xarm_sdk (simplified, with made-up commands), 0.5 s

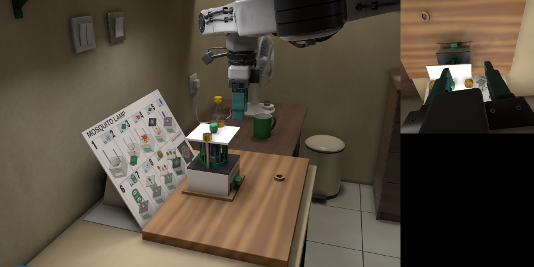R 703 -147 1050, 1 0 -100, 28 96 0, 60. Base. Camera 857 765 1359, -5 -93 -37, -100 6 -3
arm.set_servo_cartesian([703.3, -147.0, 1049.8, -179.9, 0.4, 163.5])
arm.set_gripper_position(540)
base.move(0.0, 0.0, 0.0)

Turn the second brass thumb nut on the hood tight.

arm.set_servo_cartesian([694.7, -143.4, 1049.4, -179.9, 0.1, 163.5])
base.move(0.0, -0.1, 0.0)
